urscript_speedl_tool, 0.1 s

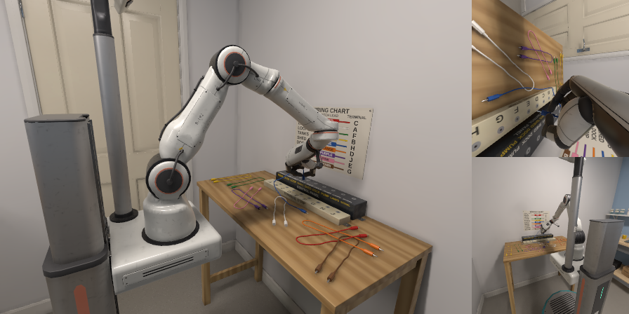R 315 329 993, 44 76 49, -83 13 54, 0, tips 25 52 155, 27 79 157, 9 63 89, -14 61 80, -31 59 72. Base. Camera 472, 0 24 97, 100 -1 0

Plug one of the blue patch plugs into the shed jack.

speedl(in_tool([-0.157, -0.018, 0.062, 0.42, -0.60, 0.76]), a=5)
rq_move(255)
set_thumb([0.000, 0.000, 0.000])
set_index([0.000, 0.000, 0.000])
set_middle([0.000, 0.000, 0.000])
set_ring([0.000, 0.000, 0.000])
set_little([0.000, 0.000, 0.000])
set_base([0.000, 0.000, 0.00])
